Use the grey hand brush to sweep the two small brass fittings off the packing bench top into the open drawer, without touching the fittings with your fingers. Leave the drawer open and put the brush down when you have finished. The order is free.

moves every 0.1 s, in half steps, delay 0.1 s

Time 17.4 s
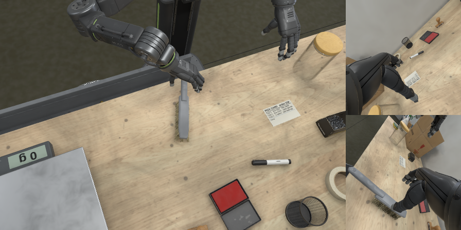C564 R524676364505600492600495501066t513500604i518579605m503579605r489579602l477578591e445658410 L586648384500600500459500591081t513510603i518411604m503411605r489410602l476412586e619594468

hold
hold
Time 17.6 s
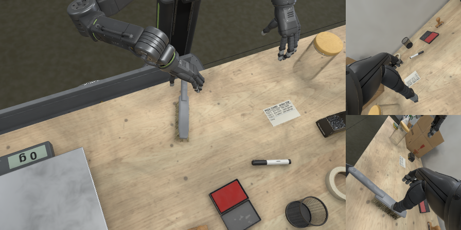C564 R524676364505599492600495501066t513500604i518579605m503579605r489579602l477578591e445658410 L586648384500600500459500591081t513510603i518411604m503411605r489410602l476412586e619594468

hold
hold
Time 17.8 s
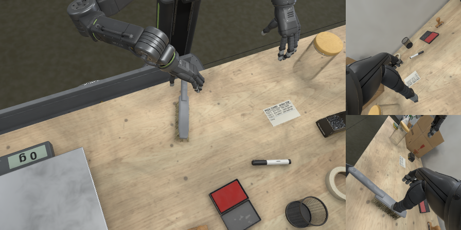C564 R524676364505600492600495501066t513500604i518579605m503579605r489579602l477578591e445658410 L586648384500600500459500591081t513510603i518411604m503411605r489410602l476412586e619594468

done
